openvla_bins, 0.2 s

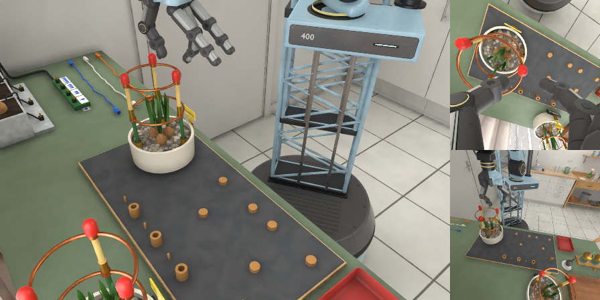R -113 -220 845, 6 79 61, 87 25 -42, 46, tips 0 -36 175, 30 124 157, 0 33 177, -30 124 157. Camera 684, -1 -78 -62

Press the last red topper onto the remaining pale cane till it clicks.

127 136 132 128 128 128 68 128 124 129 128 130 126 128 136 131 128 131 126
